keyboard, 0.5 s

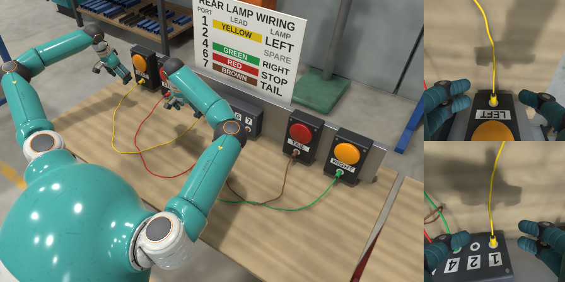R -92 805 996, 12 95 30, -79 -9 60, 58, tips 0 -39 137, 12 37 138, -12 36 138. L -383 804 1212, 18 95 24, -79 -1 61, 59, tips 0 39 137, 12 -37 138, -12 -37 138. Base. Camera 930, 0 69 72, 100 0 0

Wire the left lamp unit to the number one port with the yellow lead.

R> a18 r19 s25 z2 middle 0 1 0 L> a18 r20 s24
